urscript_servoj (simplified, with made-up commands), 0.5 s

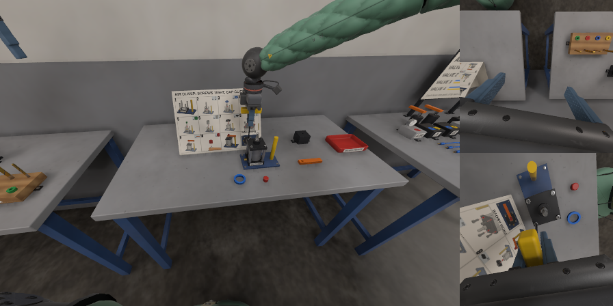R joints 132 21 -129 107 -54 63 145, 708 -11 199, 0 0 -100, -99 -15 1, 17. L joints 12 121 2 100 123 -98 10, 546 656 447, 0 0 -100, 0 100 0, 110. Torso joints 579. Base. Camera 143 14 508, 76 8 -65, 10 -99 0
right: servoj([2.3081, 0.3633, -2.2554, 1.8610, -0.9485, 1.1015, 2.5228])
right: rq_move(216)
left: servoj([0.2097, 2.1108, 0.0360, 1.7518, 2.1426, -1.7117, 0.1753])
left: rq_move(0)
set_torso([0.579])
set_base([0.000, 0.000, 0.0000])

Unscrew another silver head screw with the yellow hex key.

right: servoj([2.3050, 0.3627, -2.2584, 1.8659, -0.9568, 1.0942, 2.5233])
right: rq_move(255)
left: servoj([0.2133, 2.1107, 0.0348, 1.7528, 2.1426, -1.7130, 0.1755])
set_base([0.000, 0.000, -0.0004])
